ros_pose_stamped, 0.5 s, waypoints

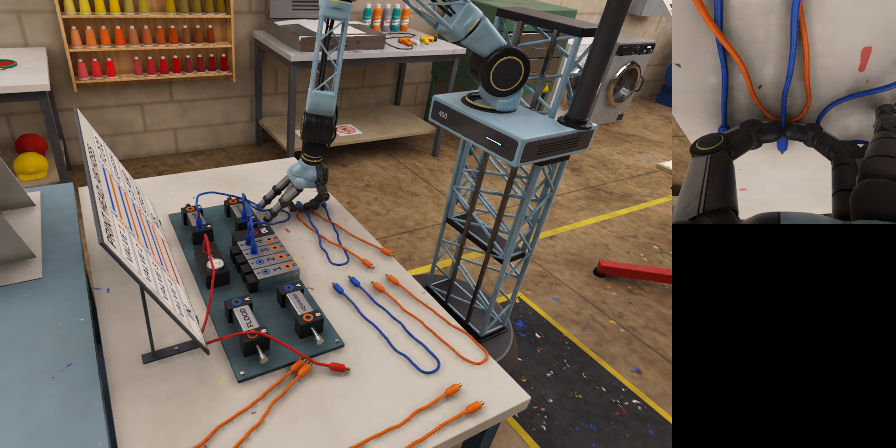R 588 -149 7, 5 -13 -99, 99 -9 6, 0, tips 0 -14 158, 30 118 162, 0 9 160, -30 120 161. Base. Camera 1156 931 746, -46 -71 -54, -87 49 8
pose: {position: {x: 0.5881, y: -0.1491, z: 0.0069}, orientation: {x: 0.738, y: 0.672, z: -0.028, w: 0.065}}
gripper: {position: 0.0000}
thumb: {thumb_x: 0.0000, thumb_y: -0.0140, thumb_z: 0.1575}
index: {index_x: 0.0303, index_y: 0.1184, index_z: 0.1623}
middle: {middle_x: 0.0000, middle_y: 0.0087, middle_z: 0.1599}
ring: {ring_x: -0.0303, ring_y: 0.1196, ring_z: 0.1615}
base: {forward: 0.0000, left: 0.0000, turn_left: 0.000}

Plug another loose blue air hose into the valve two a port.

pose: {position: {x: 0.5875, y: -0.1488, z: 0.0404}, orientation: {x: 0.738, y: 0.672, z: -0.029, w: 0.065}}
thumb: {thumb_x: 0.0000, thumb_y: -0.0088, thumb_z: 0.1546}
index: {index_x: 0.0303, index_y: 0.1033, index_z: 0.1725}
middle: {middle_x: 0.0000, middle_y: -0.0003, middle_z: 0.1549}
ring: {ring_x: -0.0303, ring_y: 0.1049, ring_z: 0.1713}
